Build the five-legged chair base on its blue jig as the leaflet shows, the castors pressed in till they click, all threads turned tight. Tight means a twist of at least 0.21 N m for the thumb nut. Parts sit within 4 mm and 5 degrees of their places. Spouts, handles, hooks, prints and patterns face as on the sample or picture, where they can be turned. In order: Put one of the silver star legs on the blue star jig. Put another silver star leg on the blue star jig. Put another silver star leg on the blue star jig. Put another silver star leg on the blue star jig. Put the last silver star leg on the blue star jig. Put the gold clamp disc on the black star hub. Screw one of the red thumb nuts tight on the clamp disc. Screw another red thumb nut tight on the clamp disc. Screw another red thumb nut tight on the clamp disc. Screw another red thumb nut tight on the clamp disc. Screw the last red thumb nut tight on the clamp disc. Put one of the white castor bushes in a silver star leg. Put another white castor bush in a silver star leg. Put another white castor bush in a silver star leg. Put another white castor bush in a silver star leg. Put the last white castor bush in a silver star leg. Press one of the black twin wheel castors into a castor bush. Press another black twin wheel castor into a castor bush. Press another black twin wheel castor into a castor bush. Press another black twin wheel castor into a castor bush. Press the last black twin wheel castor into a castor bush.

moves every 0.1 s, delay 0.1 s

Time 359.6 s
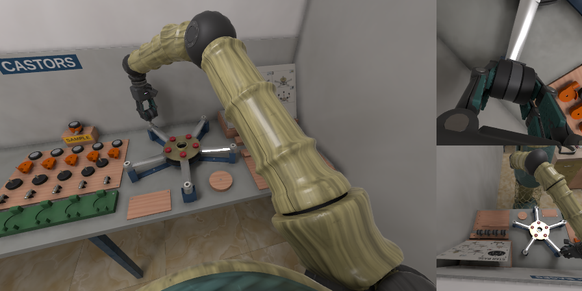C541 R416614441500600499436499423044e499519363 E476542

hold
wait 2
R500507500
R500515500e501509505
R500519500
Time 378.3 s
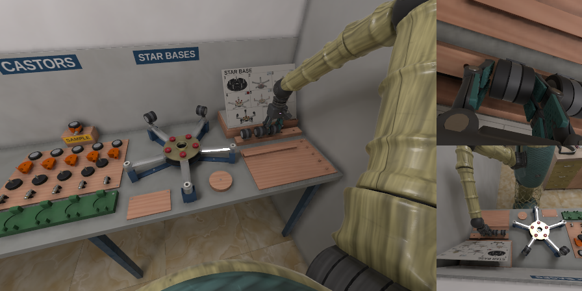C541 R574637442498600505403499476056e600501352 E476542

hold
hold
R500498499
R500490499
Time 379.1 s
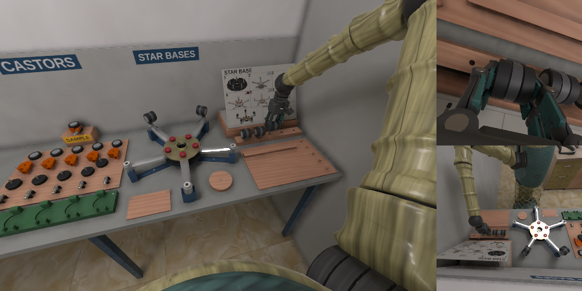C541 R574628442498600505404500474044e602497347 E476542

R480454492499487499500
R468464487500486499500
R458475483500486500500
R453484480499485500500e489489494
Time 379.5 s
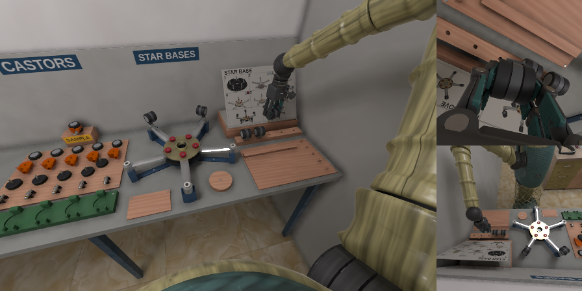C541 R563608437499600505411501454044e601486339 E476542

R452490480499486500500e488491497
R451495479500486500500e486492500
R450497479500486500500e484493501
R451497479500486500500e483494502
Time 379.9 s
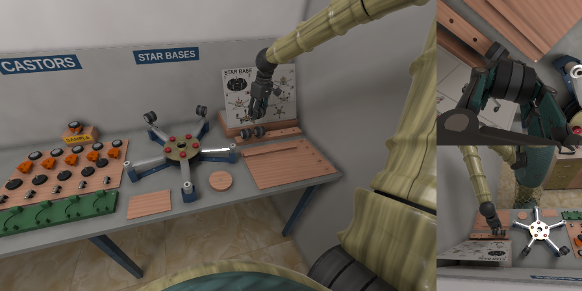C541 R544605429498600505422502437044e596483338 E476542

R451497479500486500500e482495503
R450498479500486500500
R450498479499486500500
R450498479499486500500
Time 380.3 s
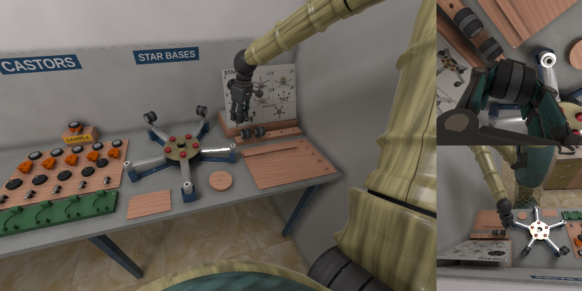C541 R523604420498600505437503422044e587480339 E476542

R451498479500486500500e480498506
R451497479500486500500
R452497479500486501500
R451498479499486501500
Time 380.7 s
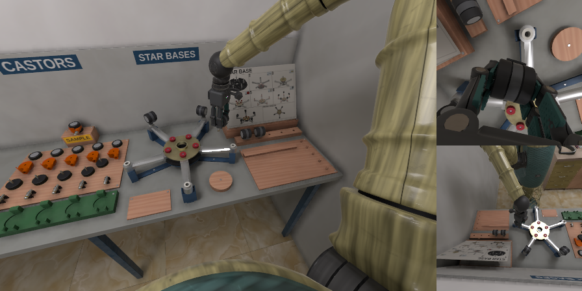C541 R498603410498600504458503409044e573478342 E476542

R451498480499486500500
R451498480500485500500e473502507
R450497479500486500500e474503506
R451497479500486500500
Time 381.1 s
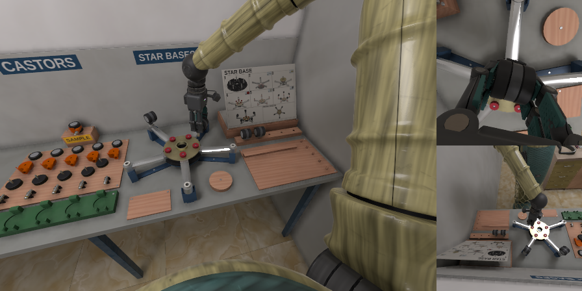C541 R480602402498600503477502403044e564478344 E476542

R451497479500486500500
R451498479499486500500
R451498479499486500500e470506506
R452498480500486500500e470507506
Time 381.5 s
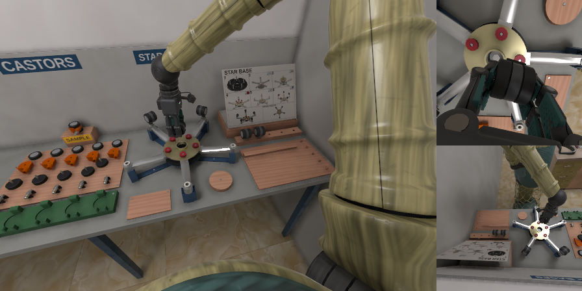C541 R458601392499600502498502400044e550479346 E476542

R452498479500486500500
R451498479500486500500
R450498479500486500500
R451499479499486500500
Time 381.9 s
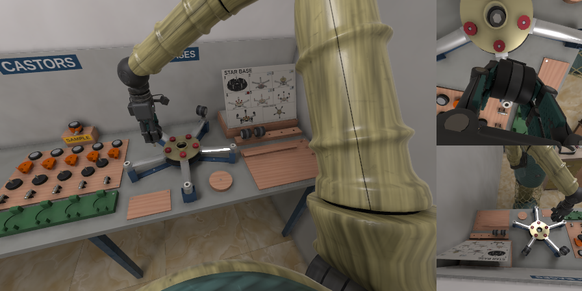C541 R436601383499600501520501402044e535482347 E476542

R452500480499486500500e466513503
R454501481500486500500e467515503
R458503482500486500500e468514502
R469506486500488500500e476513503
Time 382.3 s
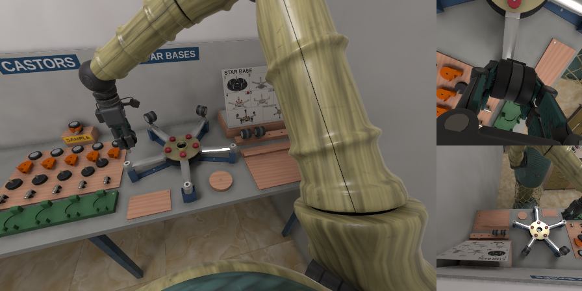C541 R413601373500600500543500410044e515489348 E476542

R481507492500492500500e485510503
R493505497500496500500e493506502
Re499501501
hold
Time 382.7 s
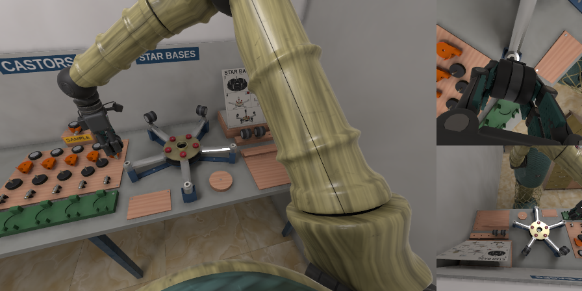C541 R405603370501600500553500415044e511492349 E476542

R500499499
hold
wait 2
R501500499
hold
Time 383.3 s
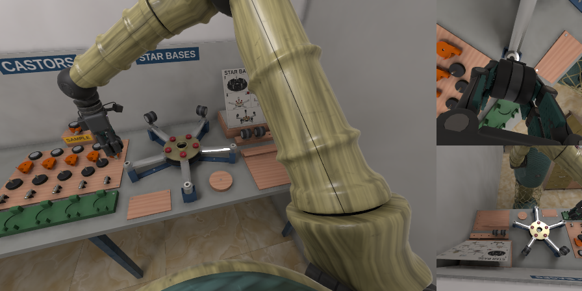C541 R405603370500600500553500415044e511492349 E476542

hold
hold
R506505504499499500500
R512511507499499499500
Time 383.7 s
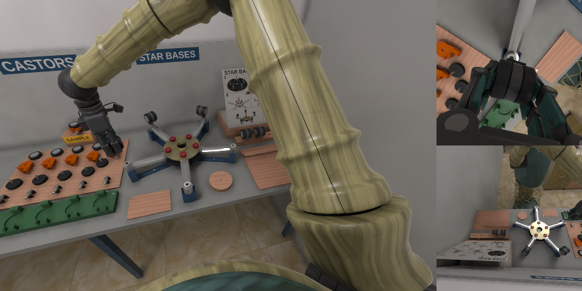C541 R406604370500600500553500415044e511492349 E476542

R513515508499499499500
R510516506499499499500
R505513503
R502509501
